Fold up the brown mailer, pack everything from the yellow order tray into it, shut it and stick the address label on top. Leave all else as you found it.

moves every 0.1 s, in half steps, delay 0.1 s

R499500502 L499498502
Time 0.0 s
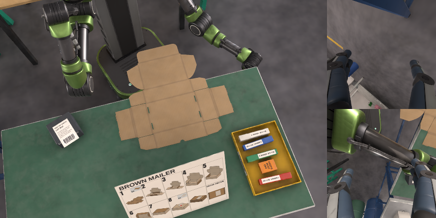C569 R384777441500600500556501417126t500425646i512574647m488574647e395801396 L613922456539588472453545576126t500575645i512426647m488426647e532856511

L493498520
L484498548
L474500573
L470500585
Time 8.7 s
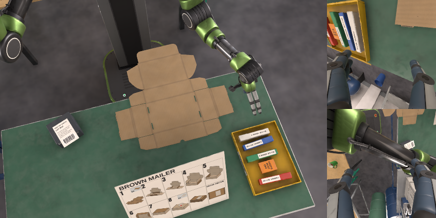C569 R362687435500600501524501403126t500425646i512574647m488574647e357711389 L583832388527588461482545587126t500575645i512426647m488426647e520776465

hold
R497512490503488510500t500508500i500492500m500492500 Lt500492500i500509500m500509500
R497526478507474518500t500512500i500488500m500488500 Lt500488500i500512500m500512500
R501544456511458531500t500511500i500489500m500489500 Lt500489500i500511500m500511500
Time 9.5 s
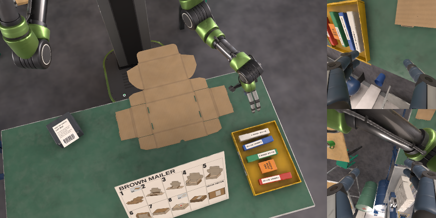C569 R362695426479597506548516414097t500442646i512556647m488556647e382727389 L583832388527588461482545588097t500558646i512444647m488444647e520776465

R532548421518440552500t500510500i500492500m500492500 Lt500493500i500505500m500505500
R534544423520442553500t500501500i500500499m500500499 Lt500497500i500503500m500503500
R534542423520442553500t500510500i500492500m500492500 Lt500495500
R535540421520444553500t500500499i500499500m500499500 Lt500496500i500502500m500502500
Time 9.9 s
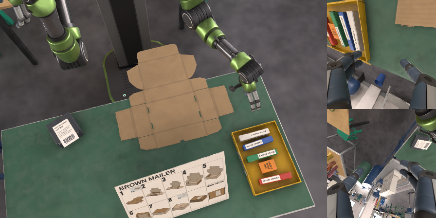C569 R366703412449586504566542437080t500451646i512549647m488549647e405748402 L583832388527588461482545587084t500551646i512450647m488450647e520776465

R535540421520444553500t500508499i500493500m500493500 Lt500487500i500509500m500509500
R535540421520442553500t500497500i500501500m500501500 Lt500497500i500502500m500502500
R535542421520442553500 L497498500t500503500
R535546421521440551500 L490500497498500503500
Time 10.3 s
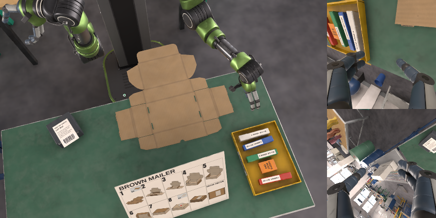C569 R373710397424564492563571469074t500454645i512545647m488545647e413769425 L583832388527588461482545587071t500543646i512455647m488455647e520776465

R538550421521440549500 L480502490496500509500
R541556420522438547500 L467504480494500518500
R542562422522436544500 L457506470492500524500
R547570425521434541500 L450506467491502528500
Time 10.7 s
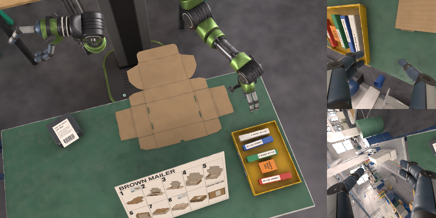C569 R378716385415546474549587494079t500451646i512547647m488547647e409778439 L580833386523588459480546587078t500548646i512453647m488453647e520776464

R550578428521432539500 L446508469493502530500
R554586436523430535500 L445504470491502531500
R556592442523428533500 L443504472491502531500
R561598453524428528500 L441504475491500531500
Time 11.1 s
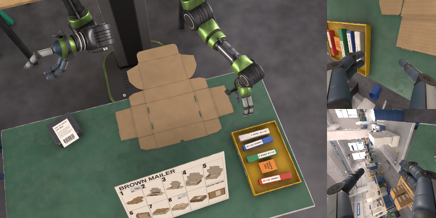C569 R387728372421532447524595520079t500451646i512547647m488547647e399787456 L572834380509589455473546585078t500548646i512453647m488453647e522774462

R565604464522426524500 L440506477493500532500
R570606478521426519500 L437506480494500531500
R573608490521424516500 L438506483494500531500
R577608508520422510500 L437506487496500532500
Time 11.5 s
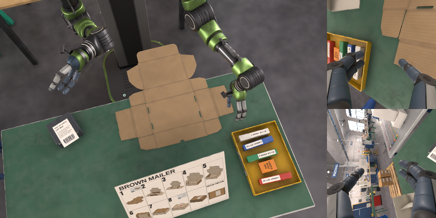C569 R400747363447530421495592539079t500451646i512547647m488547647e384791478 L561835376491587451464543583078t500548646i512453647m488453647e523772459

R582606525518420506500 L434508490495500534500
R584596544514418501500 L434508495496500535500
R587586561511418496500 L431510498496500535500
R585570577507418490500 L432508501499500534500
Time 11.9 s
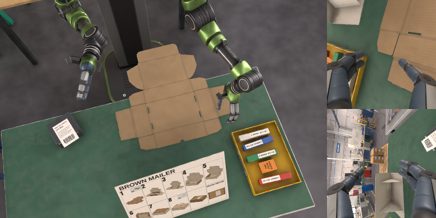C569 R415765367485538409473587541079t500451646i512547647m488547647e373788495 L550837374476582449456538582078t500548646i512453647m488453647e523772459

R582558590502420487500 L432510503499500534500
R576542601498424483500 L432510506499498534500
R570532606492428481500 L432510511501498536500
R561524612489434482500 L432510513501498536500
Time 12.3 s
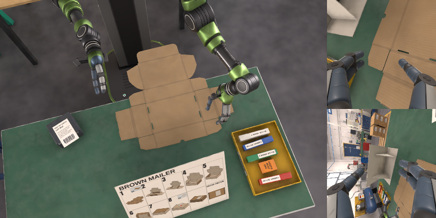C569 R428774379523540411464588530079t500451646i512547647m488547647e367784508 L540838374462577449450530581078t500548646i512453647m488453647e523772458

R553522616486438482500 L433510515501498536500
R544528621484440485500 L432510516501496536500
R538538625481440488500 L434508518501496536500
R532558630481442495500 L445504516501496531500
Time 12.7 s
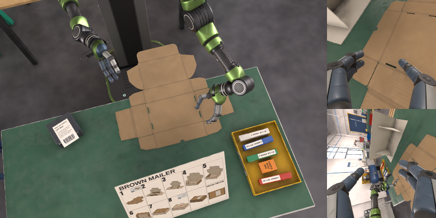C569 R438778398556531423465593511079t500451646i512547647m488547647e364778521 L529840376448568448444519581078t500548646i512453647m488453647e522773459

R528578632482442501500 L458502513502496524500
R522600630485444506500 L476500509501498516500
R517616626489444512500
R514628621495446516500
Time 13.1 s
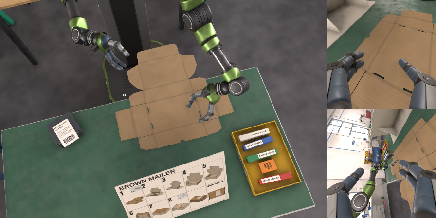C569 R444789419578523442466594491079t500451646i512547647m488547647e366773529 L521841378440560448440509579078t500548646i512453647m488453647e521774460

R510636613500448520500
R507638603503450522500
R501636594506452522500
R497636586509454524500
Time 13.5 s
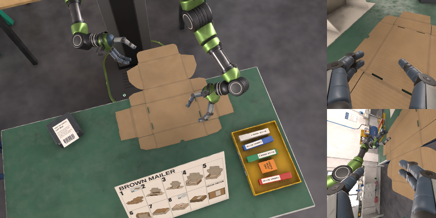C569 R446811439589530466462590479079t500451646i512547647m488547647e372773531 L520841378439559448440509580078t500548646i512453647m488453647e521774460

R492636580512454524500
R491632568515454527500
R490620553516456525500
R492598534514464521500
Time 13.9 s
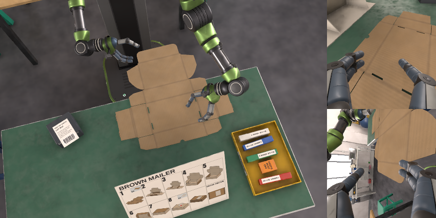C569 R446835455590544495456586474079t500451646i512547647m488547647e378779523 L520841378439559448440509580078t500548646i512453647m488453647e521773460

R493574520512472517500
R496544509507482510500
hold
hold
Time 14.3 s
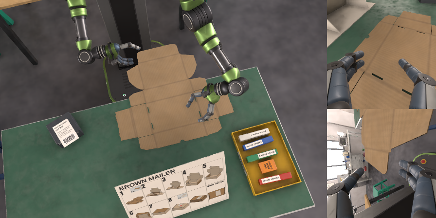C569 R445847459585551511453584473079t500451646i512547647m488547647e378782516 L520841378439559448440509580078t500548646i512453647m488453647e521774460

hold
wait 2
L497498500
hold
R499500502 L496498502
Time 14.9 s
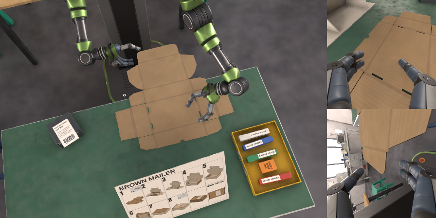C569 R445848459585552512453584472079t500451646i512547647m488547647e378782516 L520841378439559448440509580078t500548646i512453647m488453647e521774460

L496500502
hold
hold
hold
R508508496t500503500i500497500m500497500 L496514502510502487500t500505500i500495500m500495500
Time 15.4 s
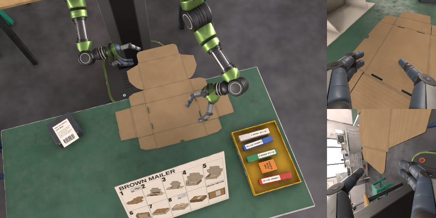C569 R445848459585552512453584472079t500451646i512547647m488547647e378782516 L520841378439559448440509580078t500548646i512453647m488453647e521774460

R516514492t500506500i500496500m500496500 L493530502520506477500t500510500i500489500m500489500
R528514493t500502500i500498500m500498500 L492538501523506473500
R536508499t500507500i500494500m500494500 L493536500519506479500
R545500507t500499500i500500499m500500499 L496528502511504486500
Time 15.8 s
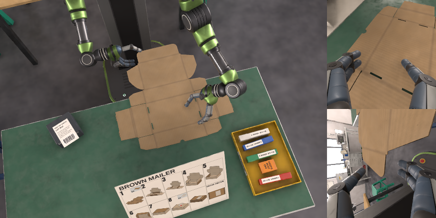C569 R447850458585552512453584472072t500455646i512544647m488544647e376783513 L519845378444568454443508581095t500556646i512445647m488445647e519773458

R550490510t500499500i500501500m500501500 L499520502
R543468513 L499516504t500501500
R533446510 L499518504
R521418506496502499500
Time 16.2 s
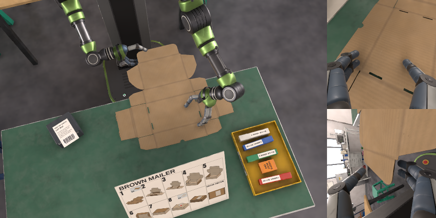C569 R454848459584552512453584472072t500455646i512544647m488544647e369783510 L519848378447573458444507583098t500558646i512443647m488442647e520771455

R514398498494502498500
R508378489492500497500
R509366479492500497500i500499500
R511360466492500497500
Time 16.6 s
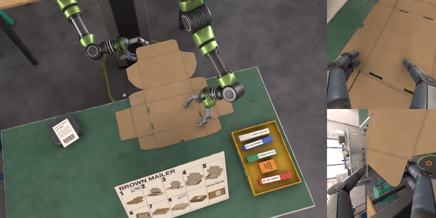C569 R457834459585552510453583470073t500455646i512545647m488544647e363781515 L519848378447573458444507583099t500559645i512443647m488443647e520770455

R514362452492500497500i500498500 Lm500499500
R517368438492500497500
R520376425491500498500
R524384413490500497500i500497500
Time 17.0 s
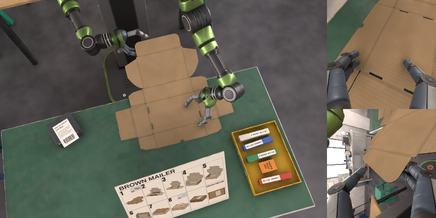C569 R459809451585551508454582466073t500455646i512546647m488544647e365781515 L519848378447573458444507583099t500559645i512443647m488443647e520770455

R526392407490500497500
R529402396491500496500
R530412387491500498500i500497500
R533428377491500498500i500497500
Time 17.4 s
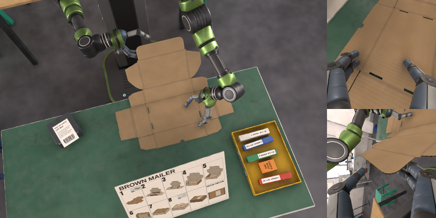C569 R463791436586550506455581462073t500455646i512545647m488544647e374787501 L519848378447573458444507583099t500559645i512443647m488443647e520770455

R534442370491500498500
R536454367490500497500
R537462362 Lm500499500
R538478361491502498500
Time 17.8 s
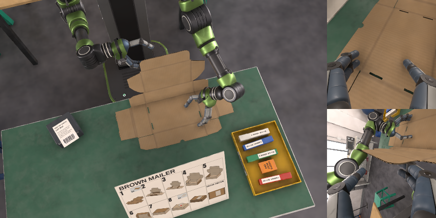C569 R468783417587550504456580458072t500455646i512543647m488544647e381790485 L519848378447573458444507583099t500559645i512443647m488443647e520770455

R537492359491502498500
R535508365491502498500
R530514385 Lm500498500
R514506452i500501500
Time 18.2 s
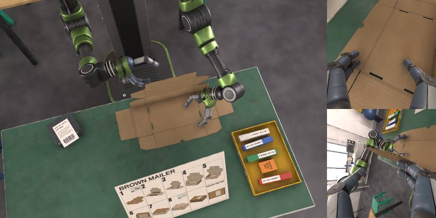C569 R474780394587549501457578455071t500455646i512542647m488544647e389789464 L519848378447573458444507583099t500559645i512443647m488443646e520770455

R495494526500500500500
R477488593502500501500i500502500 Lt500499500
R467490626506500502500 Lm500497500
R461500637506500502500i500503500
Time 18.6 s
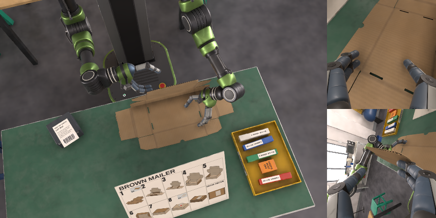C569 R473780395587549501457578455071t500455646i512542647m488544647e388790467 L519848378446573458444507583099t500559645i512443647m488443646e520771455

R455512634509500502500
R443522628509500502500 Lt500500501
R430530615509498502500i500502500
R406534587507498500500
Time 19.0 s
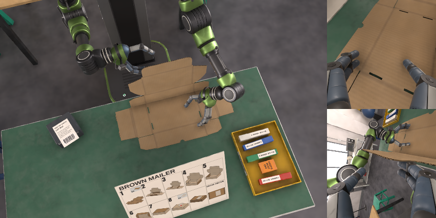C569 R465782417587550503456579458072t500455646i512544647m488544647e380790489 L519848378446573458444506583099t500559645i512443647m488442646e520770455

R387534560506498502500 L500518507500498497500
R382530533505500504500 L499512512498494499500
R393526519501502508500i500499500 L500502520497486498500m500498501
R423514502499504514500 L500482533494474501500
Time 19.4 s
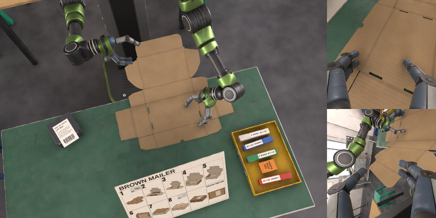C569 R448787426586551504455580461073t500455646i512545647m488544647e382787502 L519848378447573458443506582099t500558646i512443647m488441646e519772457

R452504491496506522500 L499460547492462501500t500502500m500501501
R471496483494508528500 L499440557488454503500t500501500m500499500
R477492480493508530500 L497428563488452506500t500495500i500503500m500503500
R478492476493510530500 L497428563488450506500t500500499i500500499m500502499
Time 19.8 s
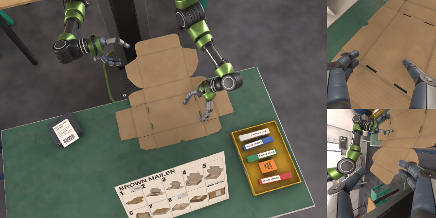C569 R440789425581559501446575461072t500455646i512545647m488544647e384787502 L520843383455572447430508571100t500558646i512442647m488440647e512782472

R479492474493510530500 L497428560487450508500t500497500i500503500m500502500
R482494474493510530500 L498428559488450509500t500503500i500499500
R483494477492510527500 L498432556488452509500
R488496483495506519500 L498448542492466507500i500498500
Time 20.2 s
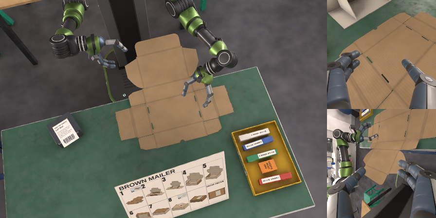C569 R436788421570571494432563462072t500455646i512544647m488544647e384788498 L520832393470567432413509548096t500556646i512444647m488442647e501789492

R493496492497504510500 L498470526495480504500
R497498498
hold
hold
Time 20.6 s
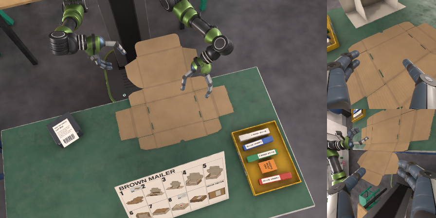C569 R435787418563577490426556462072t500455646i512544647m488544647e383789496 L520825398479564426406508534099t500558646i512443647m488443647e495790501

hold
hold
hold
R498500506
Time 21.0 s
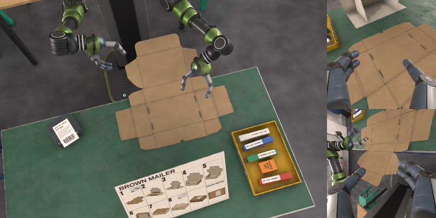C569 R435787418563577490426556463072t500455646i512544647m488544647e383789496 L520825398479564426406508534099t500558646i512443647m488443647e495790501

hold
hold
hold
hold
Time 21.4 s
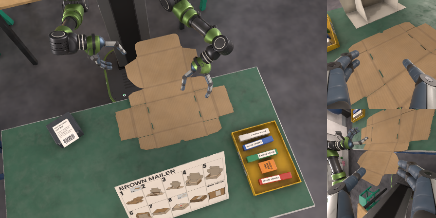C569 R435787419563577490426556463072t500455646i512544647m488544647e383789497 L520825398479564426406508534099t500558646i512443647m488443647e495790501

B501503496
B504514484
B509528467
B514542451
B518552440
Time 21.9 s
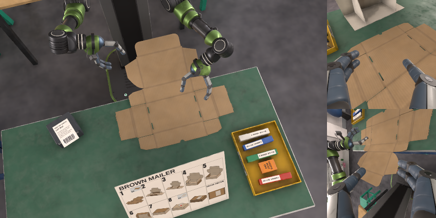C569 R435787419563576486424556467072t500455646i512544647m488544647e393789500 L519825392475564427409509540099t500558646i512443647m488443647e504790495

B520557434
B520557434
R496500499 B518551440
B515542450
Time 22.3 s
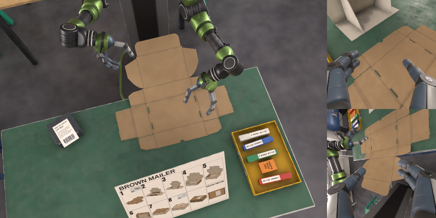C569 R445787416559577475419556482072t500455646i512544647m488544647e415789505 L522825375461564433417508556099t500558646i512443647m488443647e524790479

B510529464
B505515482
hold
hold
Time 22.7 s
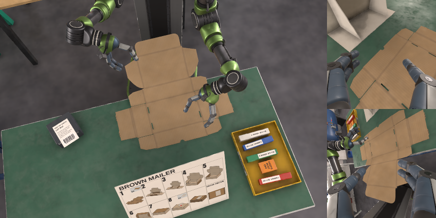C569 R447788414556577470418556489072t500455646i512544647m488544647e424789505 L521826367456564437422508563099t500558646i512443647m488443647e530790473

hold
hold
hold
hold
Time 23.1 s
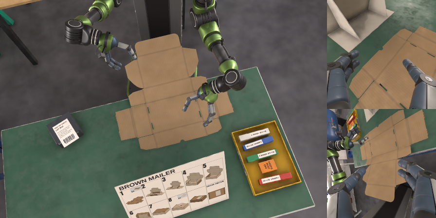C569 R446787415557577470418556488072t500455646i512544647m488544647e423789505 L520825367456564437422508563099t500558646i512443647m488443647e530790473

hold
hold
L498498503
hold
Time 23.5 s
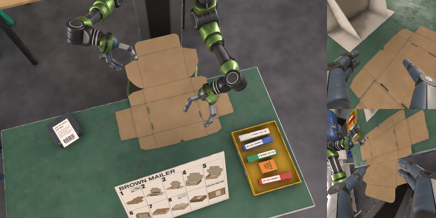C569 R446787415557577470418556489072t500455646i512544647m488544647e423789505 L520825367456564437422508562099t500558646i512443647m488443647e530790473

hold
hold
R504518485502502507500t500493500i500507500m500507500 L477502510511490506500t500495500i500506500m500506500
R507538468502504514500t500484500i500515500m500515500 L453504519523482513500t500490500i500511500m500511500
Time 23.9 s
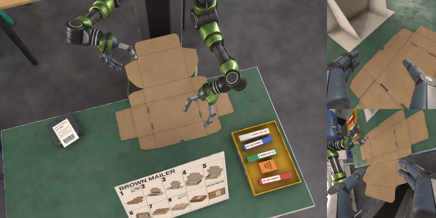C569 R446788415557577470418556489073t500455646i512545647m488545647e423789505 L520825367456564437422508562098t500558646i512443647m488443647e530790473

R508554453503506520500t500481500i500518500m500518500 L431508528532474517500t500490500i500512500m500511500
R509558449504506521500 L425508529535472519500t500490500i500512500m500511500
R510558447504506521500 L425510529535472519500t500490500i500512500m500511500
R510558447504506521500 L425510529535472519500t500489500i500512500m500511500
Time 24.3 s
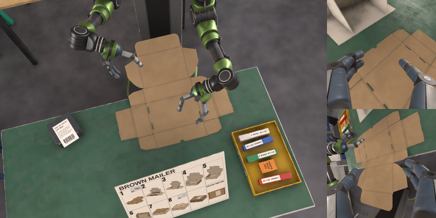C569 R448796407548583471412547492110t500436646i512562647m488562647e420790500 L510827371459571443414491551073t500546646i512457647m488456647e528791478

R512558448504506521500i500501500 L427510530535472519500t500489500i500512500m500512500
R512558448503506522500 L427508530535472519500t500488500i500512500m500512500
R512558448503506522500 L427508530535472519500t500488500i500512500m500513500
R510560447503506522500 L425508529535472519500t500487500i500512500m500513500
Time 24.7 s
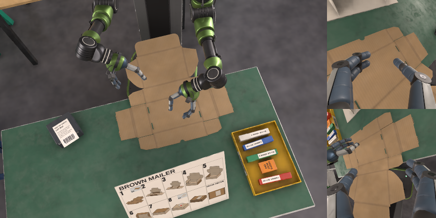C569 R449805399538588472408538496112t500435646i512564647m488563647e418790496 L499829375459577450410475535048t500534646i512469647m488468647e527791482

R510560447504508521500 L427510527535472519500t500486500i500513500m500513500
R510566450504506521500 L432516526533474520500t500487500i500512500m500512500
R507586465 L453536519523480515500t500493497i500506498m500506498
R505610481 L473558512t500496499i500503499m500504499
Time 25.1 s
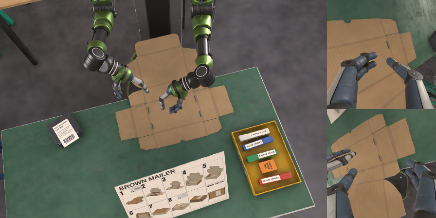C569 R450817389524593473403525500112t500435646i512564647m488563647e418791487 L486831380458582461410459511014t500516646i512485647m488485647e528790486

R502626494 L492572507t500493497i500505498m500506498
R500624500 L499572504500500500500t500486495i500510497m500511497
R500602500 L500558503t500500501i500500501m500501500
R500576497 L502540501t500496499i500504499m500504499
